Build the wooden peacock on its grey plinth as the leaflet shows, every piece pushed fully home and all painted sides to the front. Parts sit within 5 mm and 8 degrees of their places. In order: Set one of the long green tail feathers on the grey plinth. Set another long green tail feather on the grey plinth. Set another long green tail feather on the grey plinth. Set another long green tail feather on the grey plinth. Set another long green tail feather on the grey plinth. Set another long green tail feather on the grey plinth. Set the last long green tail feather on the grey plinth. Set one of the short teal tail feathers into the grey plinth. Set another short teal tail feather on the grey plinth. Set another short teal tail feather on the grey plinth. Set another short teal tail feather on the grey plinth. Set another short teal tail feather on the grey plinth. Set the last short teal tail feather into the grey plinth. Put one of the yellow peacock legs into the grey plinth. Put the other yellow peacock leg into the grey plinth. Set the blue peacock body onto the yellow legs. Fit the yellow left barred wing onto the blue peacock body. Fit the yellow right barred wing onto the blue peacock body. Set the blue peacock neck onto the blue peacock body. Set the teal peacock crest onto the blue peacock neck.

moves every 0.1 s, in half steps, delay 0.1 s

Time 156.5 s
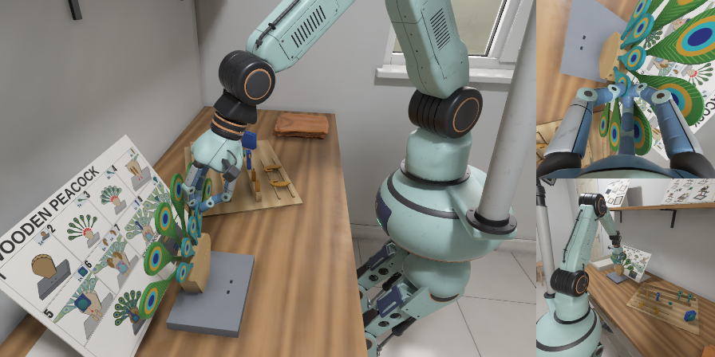C531 R470587376462591484408465520001t500492645i505507645m495507644e558483420

Ri477480473m522480474
R498500499500500500500t500525483i478481474m521481475
R498504501t500515490i489486485m511487486
R498506501t500497498i508497497m492497498
Rt500485502i521504503m479505503
R500504500t500484503i523505505m477505505
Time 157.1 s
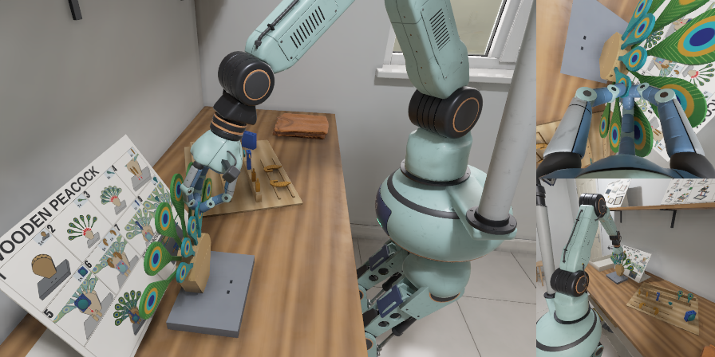C531 R470587376463591484408466520006t500489644i508507642m493508642e558484420

Rt500486503i519506505m480506505
Rt500495501i506503502m494502502
Ri498501500m501500500
Rt500502499i495500499m504499499
Rm504499499
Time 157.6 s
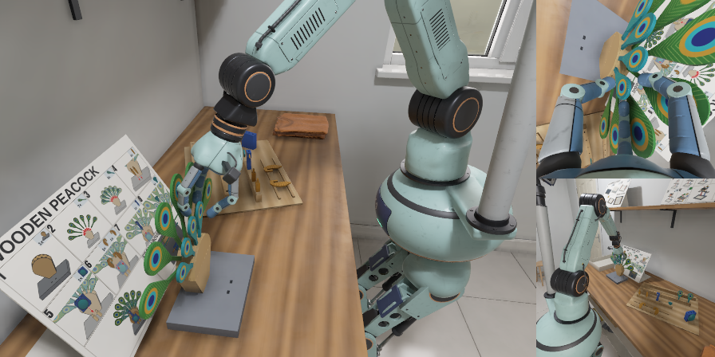C531 R470588376462591484408465520040t500475647i526512647m473512647e558484420

Rt500501500i496500499m503500500
Rm503500500
Ri498500500
hold
R500498500
R503488503m501500500
R511474505i499500500
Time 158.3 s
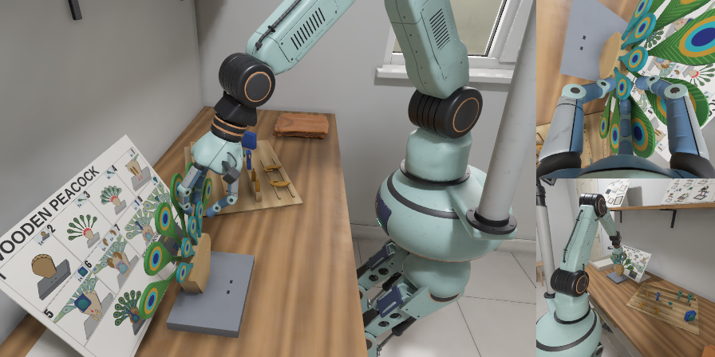C531 R470587376462591484408465520033t500476647i522512646m478512646e558483420

R522456511m501500500
R533450516
R552466530501498498500
R563486548503496497500
R560502572504494495500
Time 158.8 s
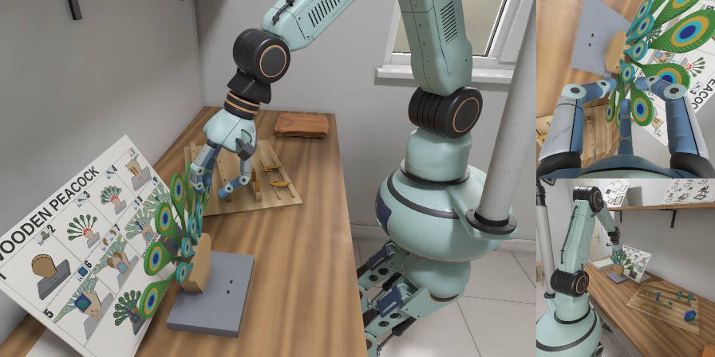C531 R480578382463591484408466519032t500476647i521512646m479512646e570476427

R544512592504492493500
R513518610506490493500
R487520621506490493500
R474522624507490492500
R472522623509490492500
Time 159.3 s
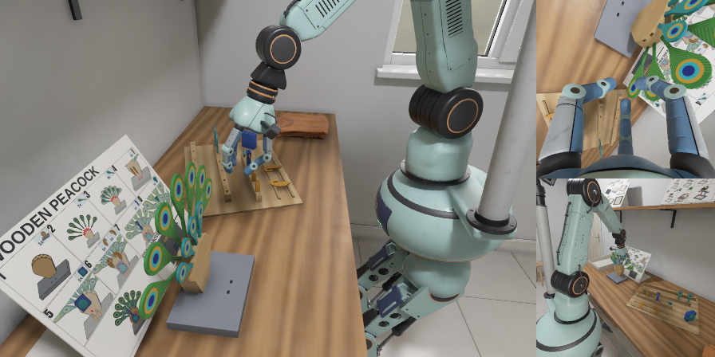C531 R485582410469594485405470510032t500476647i521512646m479512646e572474435

R470520622508490494500
R472520623508490494500
R472522623506490493500
R470522622506492493500
R470522622508492494500
